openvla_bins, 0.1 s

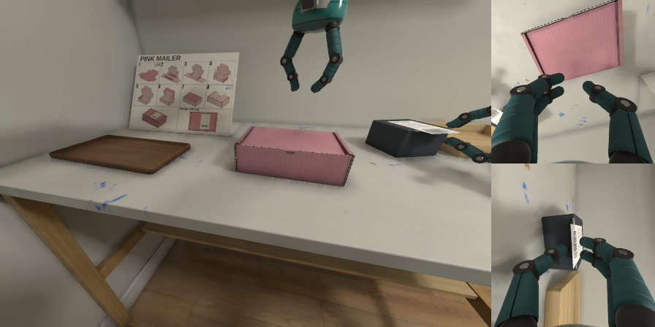R 458 -66 354, -38 -22 90, -2 -97 -25, 18, tips 0 -18 145, 12 18 146, -12 18 146. L 128 -168 344, 0 88 47, -83 -26 49, 28, tips 0 23 146, 12 -21 147, -12 -22 147. Base. Head 12 28. Camera 988, 0 -88 -47

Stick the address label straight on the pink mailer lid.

127 126 133 128 128 128 34 128 125 130 128 130 129 128 131 128 128 128 128 128 128 128 56 128 128 128 128 128 128 128 128 128 128 128 128 128 128
